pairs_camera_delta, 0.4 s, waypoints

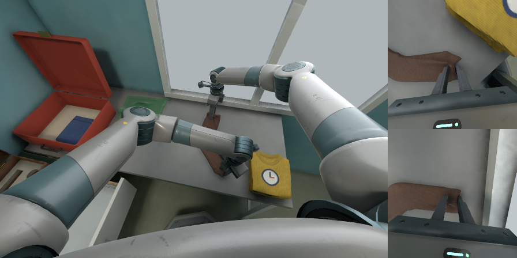R 107 -81 940, -4 65 76, 39 -69 61, 30. L 144 195 749, -5 50 87, 54 75 -40, 25. Base. Head -8 55. Camera 937, 0 -57 -82

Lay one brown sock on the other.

R: position x=-4 y=+10 z=-4 rotation rx=-0.3 ry=+0.0 rz=+0.1 grip=-19 | L: position x=-7 y=-8 z=+8 rotation rx=-0.1 ry=+0.0 rz=+0.0 grip=-18 | base forward=+0 left=+0 turn_left=+0.0 | head pan=-0.2 tilt=-0.1
